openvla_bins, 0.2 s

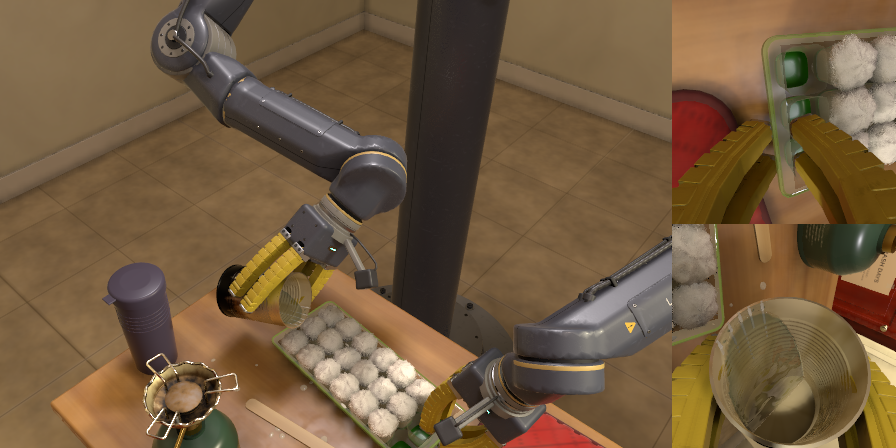R -102 113 910, -64 75 16, -51 -26 -82, 70. L 138 268 852, -38 56 74, -61 -75 25, 12. Camera 781, 1 -76 -65

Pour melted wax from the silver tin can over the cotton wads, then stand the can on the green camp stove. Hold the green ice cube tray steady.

141 138 116 128 126 128 139 128 128 128 128 128 128 24
